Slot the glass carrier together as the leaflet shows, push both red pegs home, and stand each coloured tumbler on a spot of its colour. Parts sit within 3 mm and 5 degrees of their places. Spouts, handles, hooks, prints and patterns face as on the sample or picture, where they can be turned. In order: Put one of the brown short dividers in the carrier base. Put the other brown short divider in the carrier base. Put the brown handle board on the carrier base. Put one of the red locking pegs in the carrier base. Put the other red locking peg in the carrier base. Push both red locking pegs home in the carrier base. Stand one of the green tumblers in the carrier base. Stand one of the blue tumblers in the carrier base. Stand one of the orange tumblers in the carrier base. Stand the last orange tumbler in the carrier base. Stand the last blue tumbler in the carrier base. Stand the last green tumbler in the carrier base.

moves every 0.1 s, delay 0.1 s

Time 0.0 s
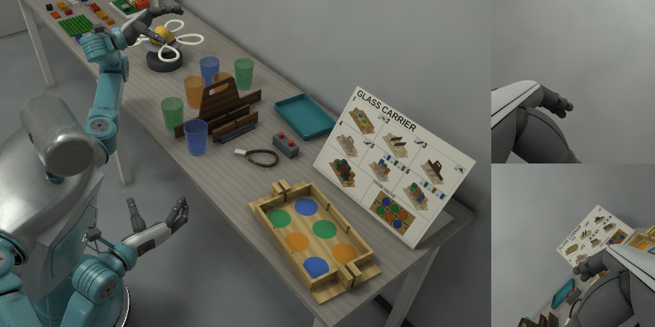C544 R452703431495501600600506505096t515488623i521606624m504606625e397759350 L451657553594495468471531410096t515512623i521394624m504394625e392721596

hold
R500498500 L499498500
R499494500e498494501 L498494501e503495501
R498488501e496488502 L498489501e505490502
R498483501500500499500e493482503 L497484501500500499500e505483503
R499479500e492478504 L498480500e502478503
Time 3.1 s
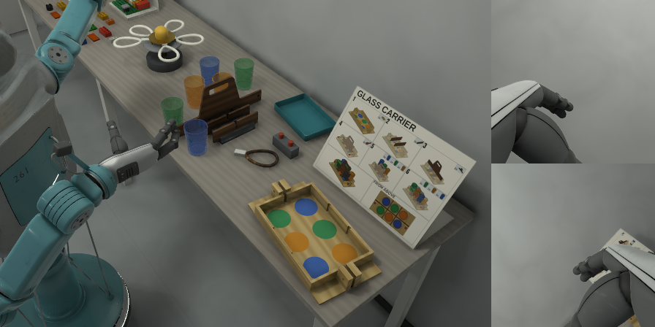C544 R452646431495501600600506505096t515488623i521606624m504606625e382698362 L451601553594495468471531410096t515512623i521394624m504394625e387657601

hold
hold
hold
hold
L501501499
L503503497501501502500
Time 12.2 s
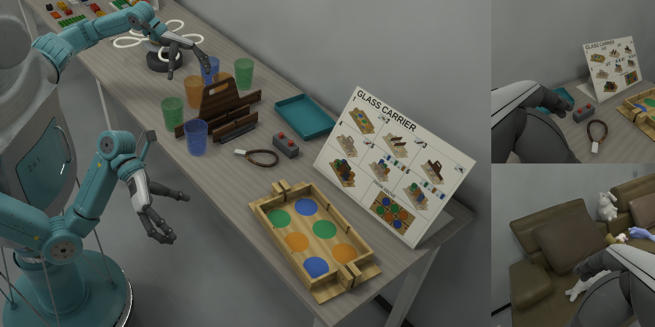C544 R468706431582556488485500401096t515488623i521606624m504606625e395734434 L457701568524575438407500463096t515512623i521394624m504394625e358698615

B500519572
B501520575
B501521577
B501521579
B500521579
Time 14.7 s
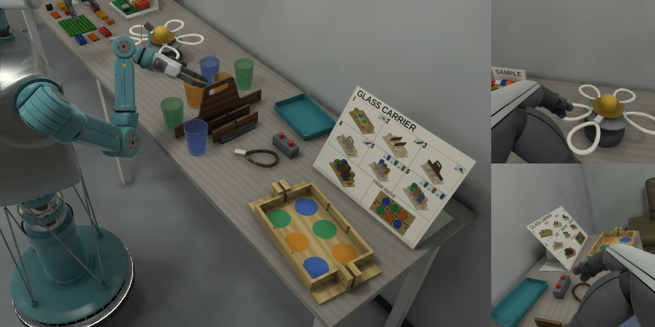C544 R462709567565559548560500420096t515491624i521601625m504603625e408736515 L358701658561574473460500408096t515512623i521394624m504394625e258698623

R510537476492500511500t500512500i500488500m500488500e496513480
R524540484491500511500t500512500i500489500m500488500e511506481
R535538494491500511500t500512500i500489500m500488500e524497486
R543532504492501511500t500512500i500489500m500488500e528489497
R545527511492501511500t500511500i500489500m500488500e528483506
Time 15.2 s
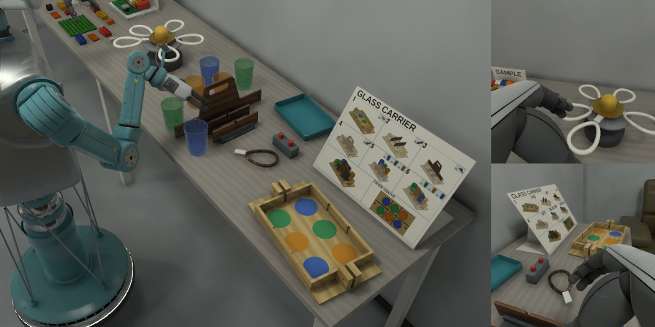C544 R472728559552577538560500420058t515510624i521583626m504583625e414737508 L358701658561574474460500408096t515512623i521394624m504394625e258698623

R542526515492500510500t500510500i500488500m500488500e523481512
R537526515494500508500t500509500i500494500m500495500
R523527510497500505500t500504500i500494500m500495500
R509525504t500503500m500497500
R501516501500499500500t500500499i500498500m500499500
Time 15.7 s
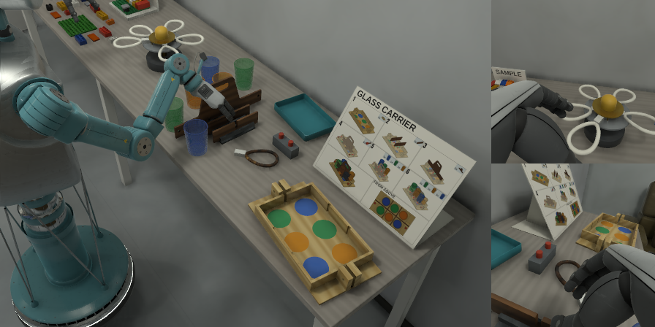C544 R489743564540587530559500419032t515523625i521569626m504570625e421731512 L358701658561574474460500408096t515512623i521394624m504394625e258698623

Rt500506499i500495499m500498499
Rt500502500i500500499m500499500
Rt500502500i500498500
Rt500506499i500497499m500497499
R500505501t500500501i500501500m500499500
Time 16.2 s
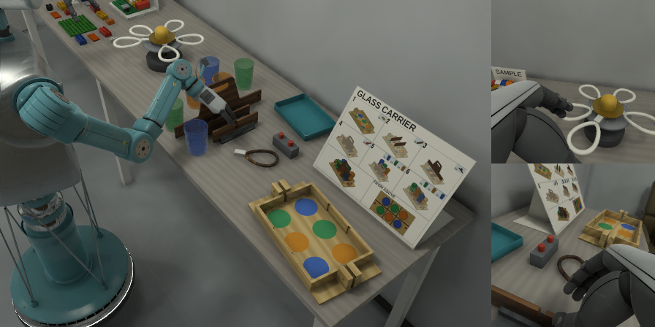C544 R489746564540587530560500420026t515526624i521566625m504568625e420732511 L358701658561574473460500408096t515512623i521394624m504394625e258698623

R499513502m500501500
R500519502t500497501
R502520503
R504519503e502500498
R504518503e507498496
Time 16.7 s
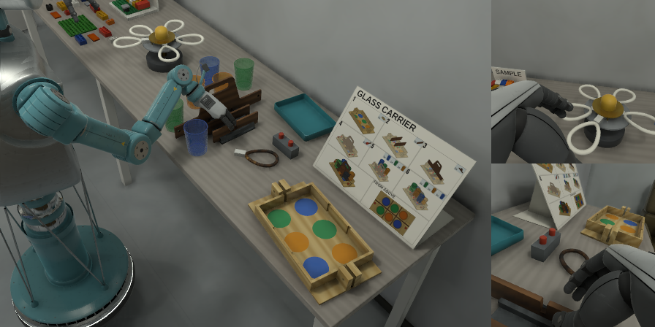C544 R489754565540587530560500420027t515526625i521567625m504568625e419733511 L358701658561574473460500408096t515512623i521394624m504394625e258698623

R504513502e508498496
R502506501e504499498
hold
hold
hold
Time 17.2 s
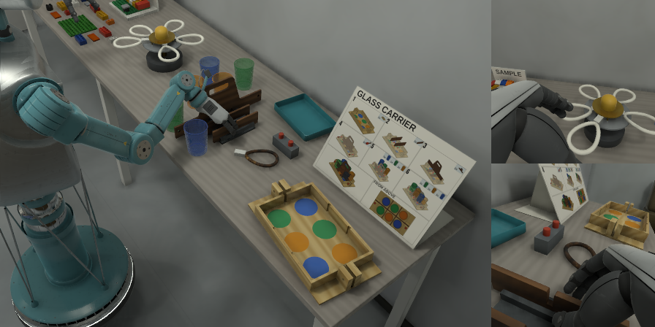C544 R490758566540587530560500420027t515526625i521567625m504568625e421733510 L358701658561574473460500408096t515512623i521394624m504394625e258698623

Rt500504499i500499500m500498500
Rt500507499i500497500m500495500
Rt500506500
Ri500497500m500495500
Rt500503500i500497500m500495500
Rt500504500i500497500m500495500
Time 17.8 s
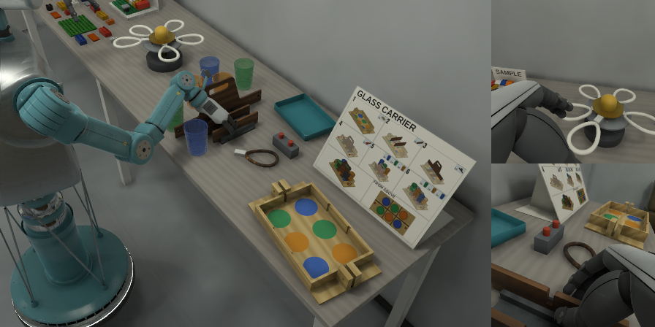C544 R490758566540587530560500420015t515533624i521563625m504562625e421733510 L358701658561574473460500408096t515512623i521394624m504394625e258698623

Rt500504500i500496500m500495500
Rt500504500m500495500
Rt500504500i500496500m500495500
Rt500501500i500496500m500499500
Rt500499500
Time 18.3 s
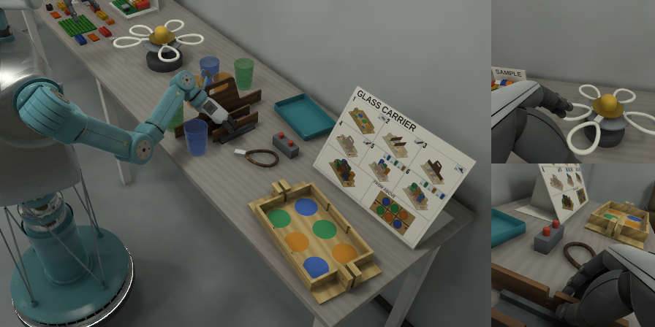C544 R490758566540587530560500420006t516536625i521558625m504557626e421733510 L358701658561574473460500408096t515512623i521394624m504394625e258698623

Ri500496500
Ri500496500
Rt500502499i500501500
Rt500508498i500498499m500498499
Rt501513496i500495498m500496498
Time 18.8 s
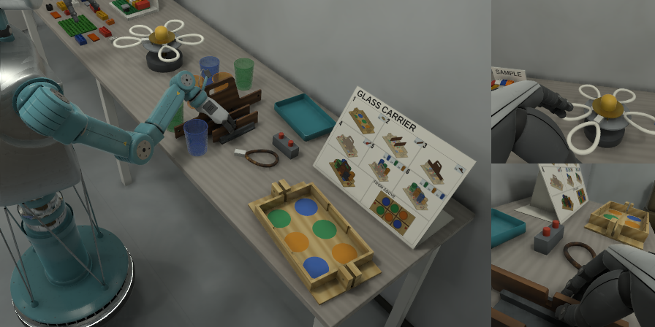C544 R490758566540587530560500420006t515536624i521556625m504557625e421733510 L358701658561574473460500408096t515512623i521394624m504394625e258698623

Rt501514496i499492497m500495498
hold
Ri499491497m500495498
hold
hold
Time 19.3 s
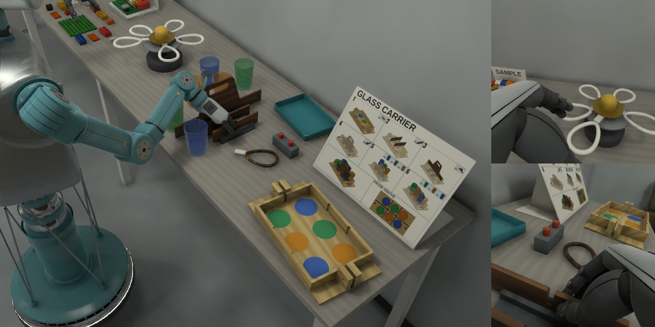C544 R490758566540587530560500420003t515538624i521556625m504556625e421733510 L358701658561574473460500408096t515512623i521394624m504394625e258698623

R500485500
R501470499
R504460493
R508460484500501500500
R515465471500502500500e517495486
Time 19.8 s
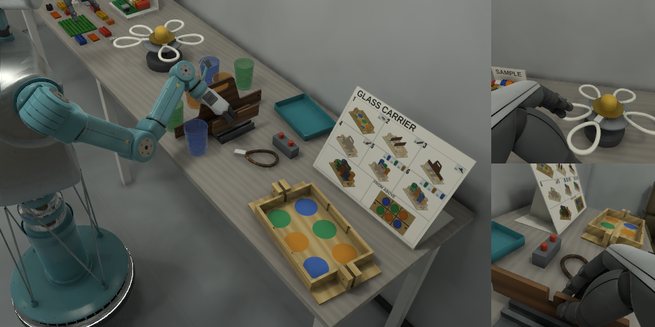C544 R492743563540587530560500420003t515538624i521556625m504556625e424730510 L358701658561574473460500408096t515512623i521394624m504394625e258698623

R520473460e519497477
R524479453500502500500e517499472
R524483452500503500500e515500472
R524488451
R525492451499502500500
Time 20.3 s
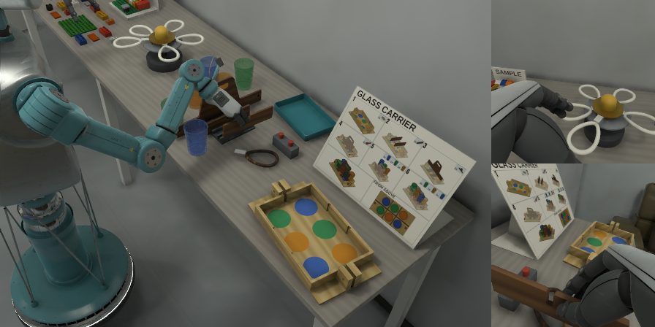C544 R503733539541587529556501417003t515538624i521556625m504556625e433730496 L358701658561574473460500408096t515512623i521394624m504394625e258698623

R526495450500502500500
R525497450500503500500
R525499450e508498467
R525499450500502499500e507496467
R526500450500502499500e505496470
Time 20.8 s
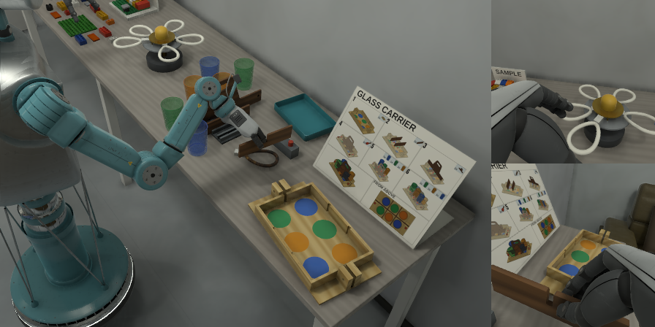C544 R516731512542587527553500415003t515538624i521556625m504556625e436729479 L358701658561574473460500408096t515512623i521394624m504394625e258698623

R525500450500503500500e505495473
R525501450e505493474
R526499450500502500500e505492475
R525500449499502499500e505491476
R525501450499503499500e505490478
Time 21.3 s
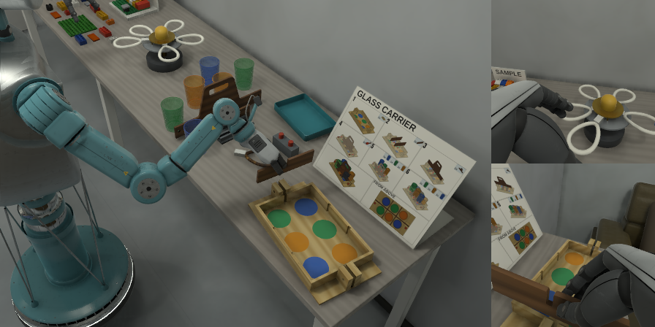C544 R529731485543587525550500413003t515538624i521556625m504556625e439725466 L358701658561574473460500408096t515512623i521394624m504394625e258699623

R525501450500503500500
R525502450
R525504450500502499500
R525507450500502499500
R525509451500502500500
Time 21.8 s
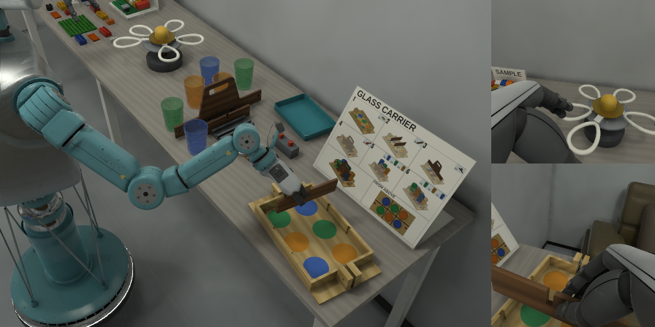C544 R542733459544586524547500412003t515538624i521556625m504556625e442718457 L358701658561574473460500408096t515512623i521394624m504394625e258698623

R523510454500502500500
R517515467500502499500
R509519482
R503514494499501500500
hold
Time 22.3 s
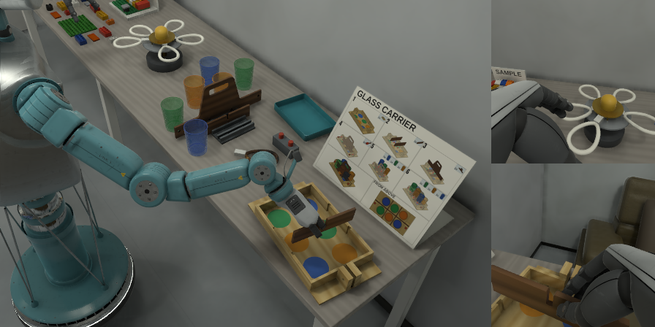C544 R549740444545586523544501410003t515538624i521556625m504556625e444713455 L358701658561574473460500408096t515512623i521394624m504394625e258698623

R500500500
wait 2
R500504501499499499500
R501508501499498499500
R501511501498498499500t500511496i500491496
R501512501498498499500
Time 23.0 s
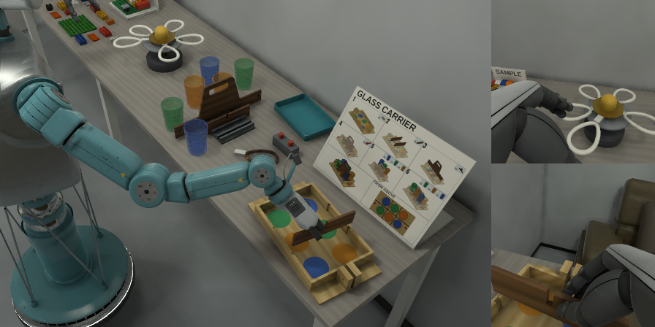C544 R550743444545586522546499411003t515538624i521556625m504556625e444714455 L358701658561574473460500408096t515512623i521394624m504394625e258698623

R500512501498498499500
R500509500498498499500
R500505500
hold
hold
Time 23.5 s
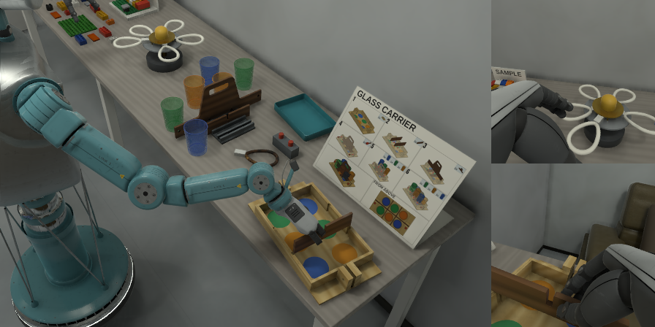C544 R550747444546586521548495412003t515537624i522555625m504556625e443716455 L358701658561574473460500408096t515512623i521394624m504394625e258698623

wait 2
R501500500501502501500
R501500499502503503500
R500500499503503503500
R500499499502503503500
hold
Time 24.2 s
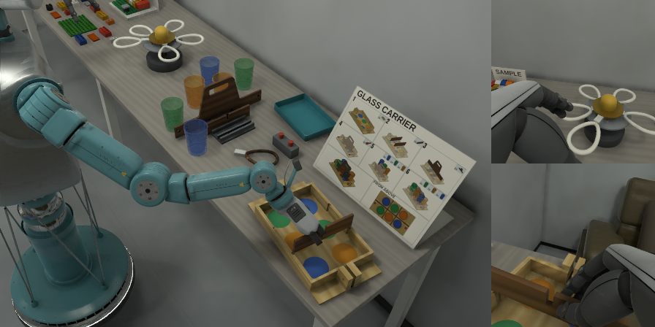C544 R550747444544587522545500411003t515537624i522555625m504556625e445714457 L358701658561574473460500408096t515512623i521394624m504394625e258698623

hold
R500500500t501513496
hold
hold
R500501500
R499503501
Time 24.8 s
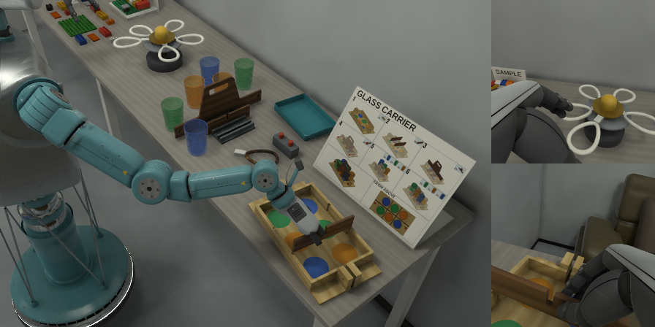C544 R550747444543588521544500410003t515537624i522555625m504556625e445713457 L358701658561574473460500408096t515512623i521394624m504394625e258698623

R499504501
R500504500
hold
R501502499
R501502500
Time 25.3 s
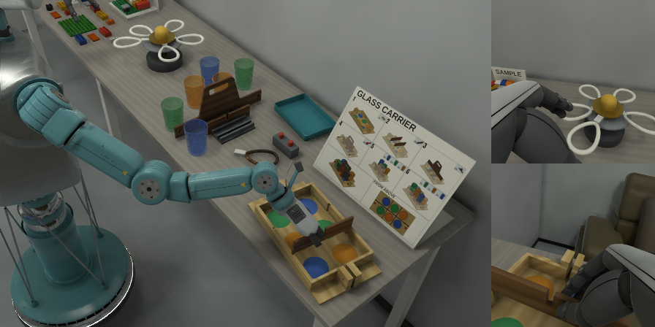C544 R550749444543588521544500410003t515537624i522555625m504556625e445714457 L358701658561574473460500408096t515512623i521394624m504394625e258698623

R500503500
R500503500
R500503500501500500500
hold
Rt502512496m501495498
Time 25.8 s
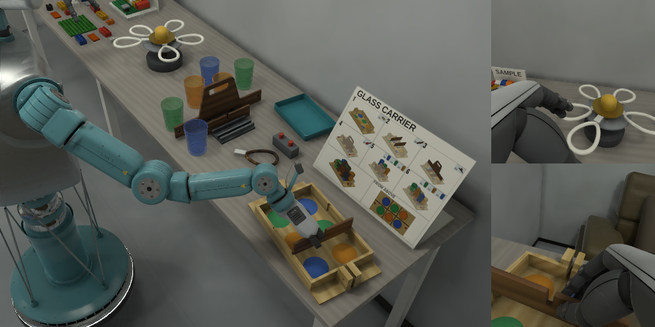C544 R550750444543588522544501410003t515537624i522555625m504556625e445714457 L358701658561574473460500408096t515512623i521394624m504394625e258698623

hold
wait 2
R500504500
R500508500
R500511500500500499500
R500511501
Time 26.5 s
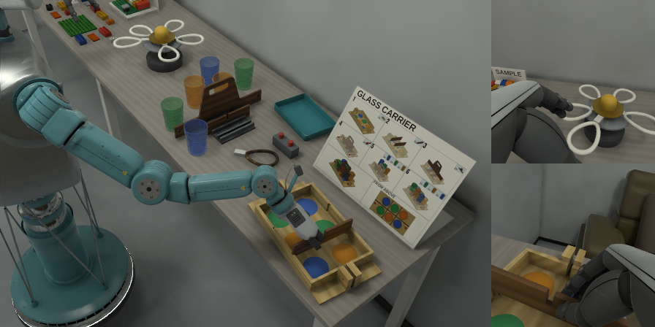C544 R550753444543587522544501410003t515537624i522555625m504556625e445715457 L358701658561574473460500408096t515512623i521394624m504394625e258698623

R500511501501500499500
R500510500501500499500
R500509500
R500506500
hold
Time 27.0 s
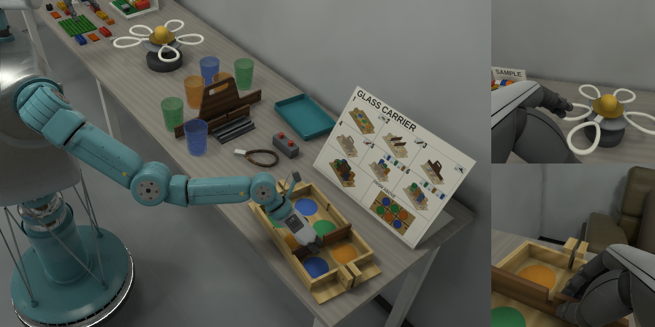C544 R550758444544587523544501410003t515537624i522555625m504556625e444716458 L358701658561574473460500408096t515512623i521394624m504394625e258698623

R500501500
hold
Rt503513496
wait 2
Rt501506498i499496499m500497499
Rt499500500i500499500m500499500
Rt500499500i500501500m500501500
Rt500499500i500502500m500502500
Rt500498500i500502500m500503500
Rt500497500i500503500m500503500
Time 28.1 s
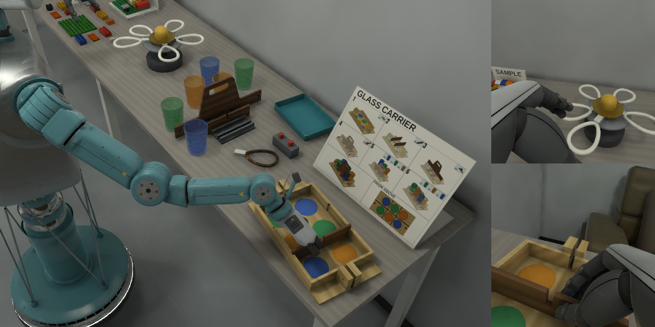C544 R550758444544587523544501410008t515535625i522557625m504558626e444716458 L358701658561574473460500408096t515512623i521394624m504394625e258698623

Rt500492500i500508500m500508500
Rt500492500i500509500m500509500
Ri500508500
hold
hold
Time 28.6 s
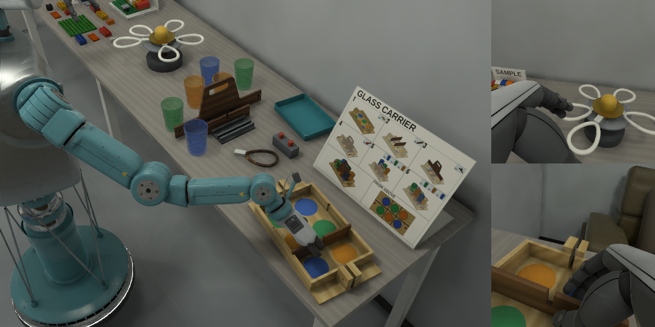C544 R550758444544587523544501410026t515527625i522567625m504568626e444716458 L358701658561574473460500408096t515512623i521394624m504394625e258698623

hold
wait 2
R496486499
R492472501e492503486
R486467513501499499500e489508487
R480470529
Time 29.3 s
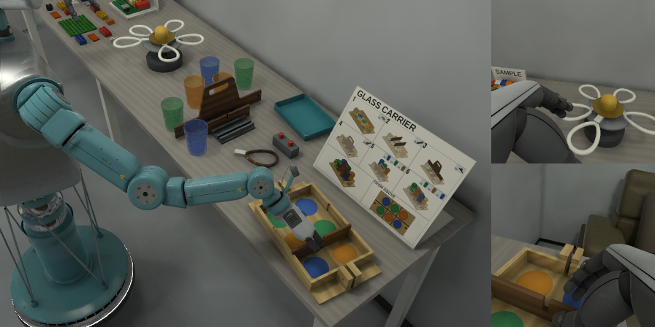C544 R547749446545586523544501410027t515526625i522568625m504568626e441718454 L358701658561574474460500408096t515512623i521394624m504394625e258698623

R477473539502498500500
R477475543502498500500
R477479545503498500500
R476484547503498500500
R475488548502498500500e495511513
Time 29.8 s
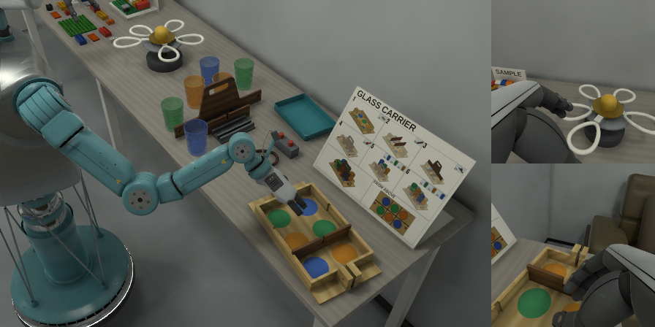C544 R535736468545585528547504412027t515526625i522568625m504568626e437725458 L358701658561574474460500408096t515512623i521394624m504394625e258698623

R474492549502498500500
R474495549503498500500
R475498549503498500500
R475499549502498500500
R474500549502497500500e495508522
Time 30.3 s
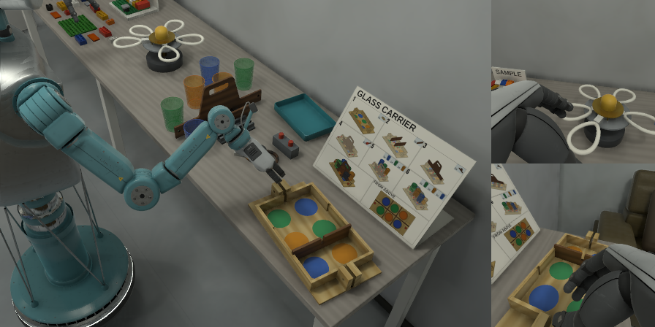C544 R522734494545583532550507414027t515526625i522568625m504568626e434731468 L358701658561574474460500408096t515512623i521394624m504394625e258698623

R474500549502497500500e495506522
R475501548503498500500e494506525
R475500549503498500500e494505528
R474501549502498500500e494504528
R474500548502498500500
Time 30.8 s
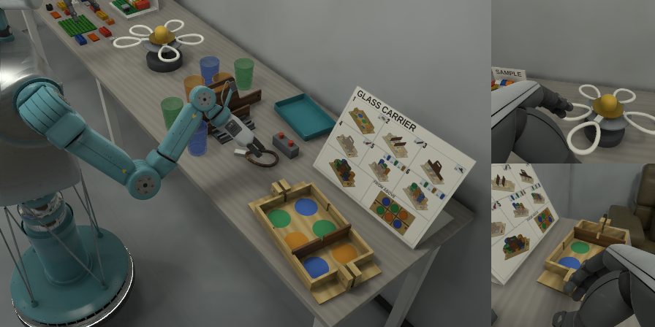C544 R508734520544582537553510416027t515526625i522568625m504568626e431734481 L358701658561574474460500408096t515512623i521394624m504394625e258698623

R475500548502498500500
R475501548502498500500
R475503549502498500500
R474504548503498500500e489499528
R474505548503498499500e489498526
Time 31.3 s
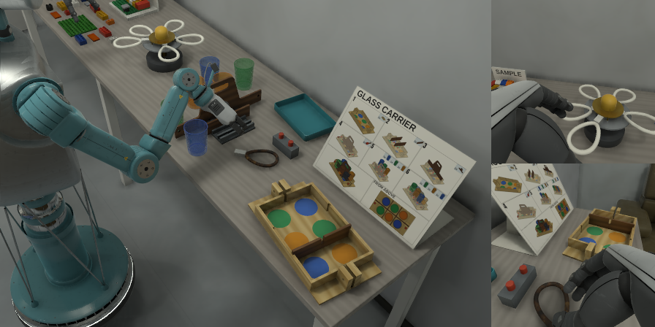C544 R495735546543580542556513418027t515526625i522568625m504568626e426735498 L358701658561574474460500408096t515512623i521394624m504394625e258698623

R475506548502498499500e488498527
R475509547502498500500e486498528
R477514544502498500500e485498524
R480519538502498500500e489498516
R487524523e496500503
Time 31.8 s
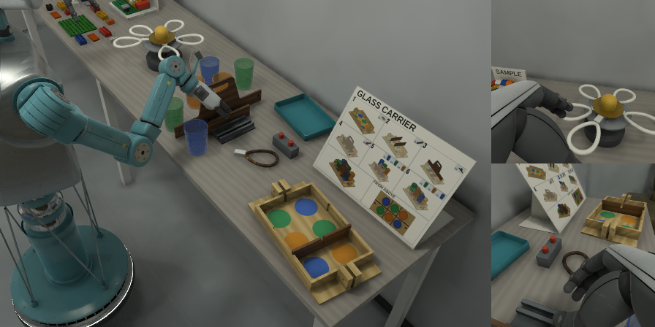C544 R483741570542578546559515421027t515526625i522568625m504568626e419733510 L358701658561574474460500408096t515512623i521394624m504394625e258698623

R495525508e499504495
R500517501e499504494
hold
R500500500
hold
hold
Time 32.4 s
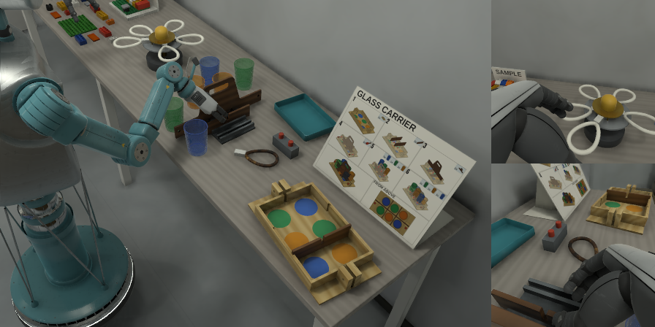C544 R482748572542578547559516421027t515526625i522568625m504568626e419734509 L358701658561574473460500408096t515512623i521394624m504394625e258698623

hold
R501507502
R501515505
R501518506
R502517505
R502516504
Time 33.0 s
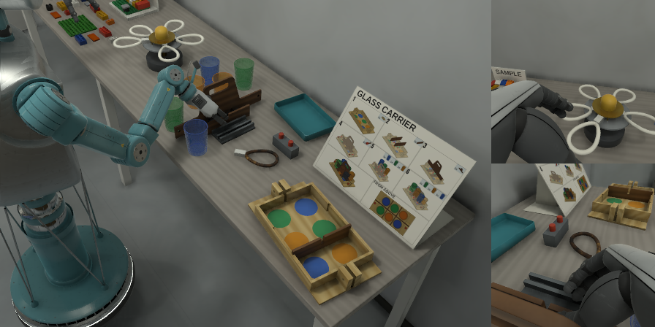C544 R482753574541578547559516421027t515526625i522568625m504568626e417735509 L358701658561574473460500408096t515512623i521394624m504394625e258698623

R502514504
R501508503
hold
hold
hold
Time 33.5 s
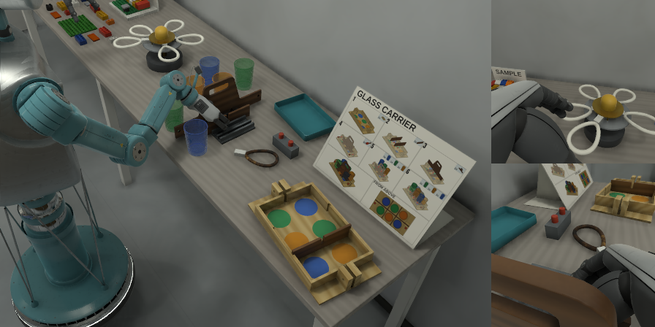C544 R483758575542578547559516421027t515526625i522568625m504568626e417735510 L358701658561574473460500408096t515512623i521394624m504394625e258698623

Rt500507499i499496500m500494499
hold
Rt500506500i500496500m500494500
Rt500503500i500496500m500496500
Rt500503500i500496500m500495500
Rt500504500i500496500m500495500
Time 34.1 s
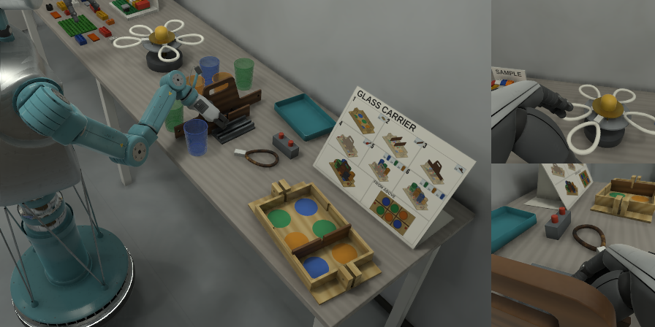C544 R483758575541578547559516421013t515533624i521562625m504560625e417735510 L358701658561574473460500408096t515512623i521394624m504394625e258698623

Rt500504500i500495500m500495500
Rt500504500i500495500m500495500
Rt500499500i500495500m500500499
Ri500495500
Ri500495500m500501499
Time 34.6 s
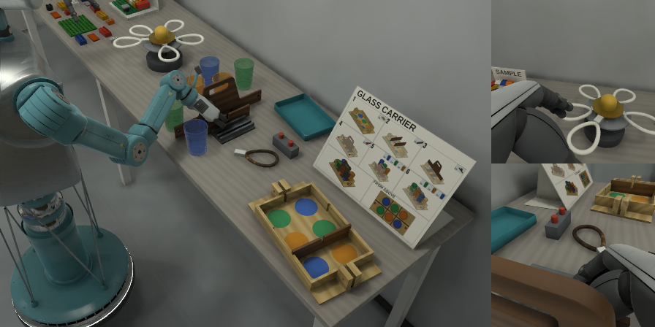C544 R483758575541578547559516421007t515535625i521556626m504557626e417735510 L358701658561574473460500408096t515512623i521394624m504394625e258698623

Rt500505499i500499499m500498500
Rt501511497i500497498m500497499
Rt501516495i499494497m500495498
Ri499492497
Rt501512496m500495498
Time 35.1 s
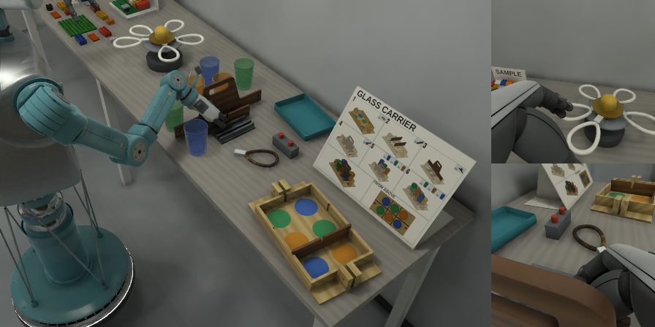C544 R483758575541578547559516421004t515537624i521555625m504557625e417735510 L358701658561574473460500408096t515512623i521394624m504394625e258698623

Ri500491496
hold
Ri499492497
R500497500
R500485500
